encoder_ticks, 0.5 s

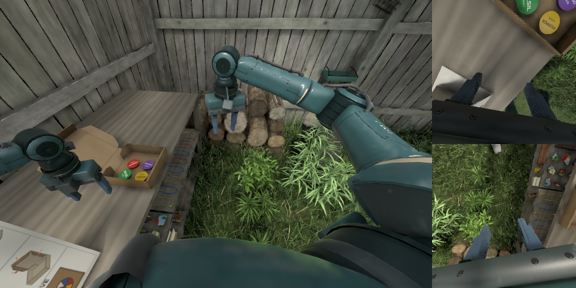R joints 79 44 -68 97 84 -106 59, 481 -224 1082, 0 -1 -100, 16 99 -1, 50. L joints 83 46 -94 96 85 -81 -138, 481 223 965, 0 0 -100, -14 -99 0, 78. Torso joints 474. Base. Camera 105 -32 1406, 67 -29 -69, -39 -92 0
2947,2553,1280,3154,2998,843,2724,50,2995,2574,975,3141,3010,1124,481,78,474,0,0,2048

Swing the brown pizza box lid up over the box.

2947,2552,1279,3152,2998,843,2723,50,2995,2573,974,3139,3010,1125,481,78,474,21,-41,2106
